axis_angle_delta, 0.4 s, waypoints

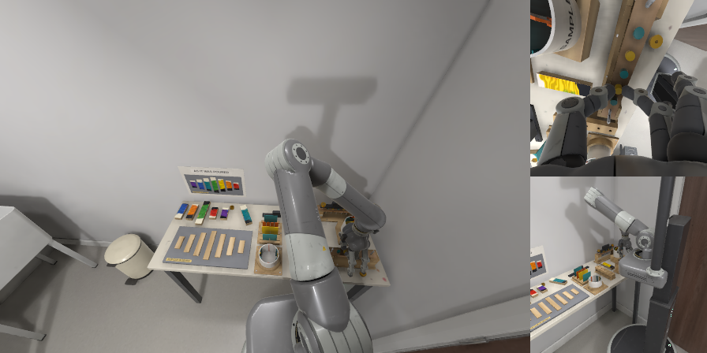R 348 -278 112, 0 0 -100, -100 -5 0, 9, tips 0 -18 175, 30 95 176, 0 14 177, -30 94 176. Base. Camera 23 146 922, 73 -10 -67, -13 -99 0

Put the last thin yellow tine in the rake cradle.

position: 0.0 0.0 0.2; gripper: 1.2; thumb: 0.0 -0.2 0.0; index: 0.0 0.0 0.0; middle: 0.0 0.2 0.0; ring: 0.0 0.0 -0.1
base: 0.0 0.0 0.0
